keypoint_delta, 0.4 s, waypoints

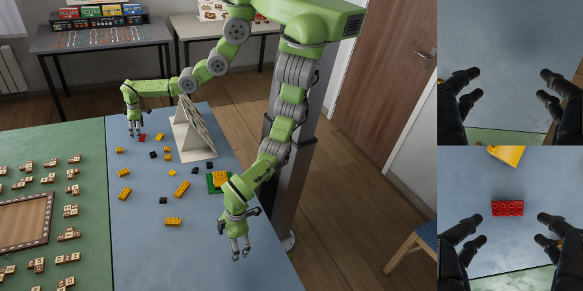R -415 1012 1307, -1 100 0, 5 0 -100, 78, tips 19 -47 147, 18 47 147, -18 46 147, -18 -46 147. L 65 878 549, -1 100 0, 39 0 -92, 86, tips 18 51 146, 18 -51 146, -18 -51 146, -18 51 146. Base. Camera 1074, 2 65 76, 100 -2 0

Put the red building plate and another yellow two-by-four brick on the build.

R500497500501500496501500505t500500500i500500500m500500500r500500500 L500500500498500504502500496t500500500i500500500m500500499r500500499 B500500500
